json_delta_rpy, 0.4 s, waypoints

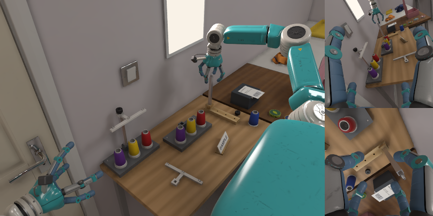R 505 -503 238, 13 -9 -99, 7 -99 10, 66, tips 0 -40 123, 40 0 123, 0 40 123, -40 0 123. L 461 245 325, 5 -99 -11, -94 -9 33, 126, tips 0 73 123, 73 0 123, 0 -73 123, -73 0 123. Base. Camera 5 450 821, 53 -62 -58, -79 -61 -5

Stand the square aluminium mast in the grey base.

{"right": {"position": {"x": 23.4, "y": -52.8, "z": 20.0}, "rotation": {"roll": 3.8, "pitch": 6.3, "yaw": -9.3}, "thumb": {"thumb_x": 0.0, "thumb_y": 0.4, "thumb_z": 0.1}, "index": {"index_x": -0.2, "index_y": 0.0, "index_z": 0.2}, "middle": {"middle_x": 0.0, "middle_y": 0.3, "middle_z": 0.7}, "ring": {"ring_x": 0.5, "ring_y": 0.0, "ring_z": 0.1}}, "left": {"position": {"x": 0.3, "y": 0.4, "z": -0.6}}, "base": {"forward": -0.6, "left": 0.0, "turn_left": 0.0}}
